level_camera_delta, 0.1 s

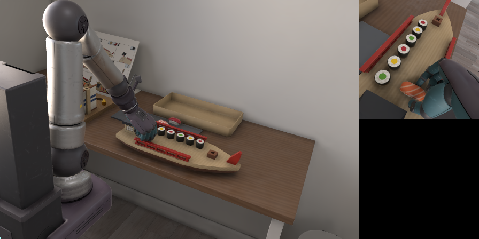R -65 655 1120, -6 93 36, 92 20 -35, 19, tips 15 23 124, 15 70 125, 7 44 74, -10 40 66, -21 39 60. Base. Camera 721, 5 46 89, 100 -10 0

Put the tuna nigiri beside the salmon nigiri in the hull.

R501490500t500500500i500500500m500500500l500500500 B500500500
